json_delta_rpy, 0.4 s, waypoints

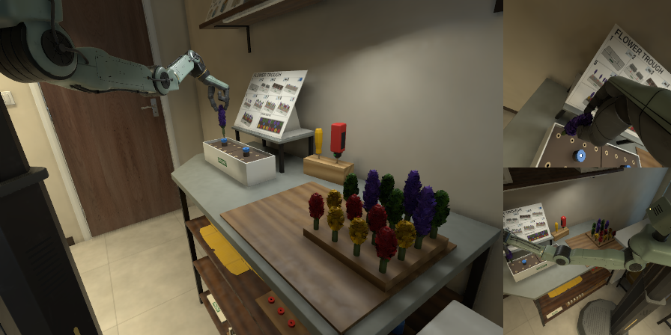R 905 -48 265, 0 0 -100, 61 -80 0, 15, tips 20 32 148, 20 79 150, 8 54 76, -13 51 68. Base. Camera -368 -574 446, 89 27 -35, 26 -96 -8

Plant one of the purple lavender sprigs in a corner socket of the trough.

{"arm": {"position": {"x": 1.3, "y": 2.4, "z": -20.3}, "grip": 0.00, "thumb": {"thumb_x": 1.1, "thumb_y": 11.6, "thumb_z": -2.8}, "index": {"index_x": 2.2, "index_y": -11.5, "index_z": -2.8}, "middle": {"middle_x": 0.0, "middle_y": 0.0, "middle_z": -0.1}, "ring": {"ring_x": 0.0, "ring_y": -0.4, "ring_z": 0.7}}, "base": {"forward": -0.1, "left": 0.0, "turn_left": 0.0}}
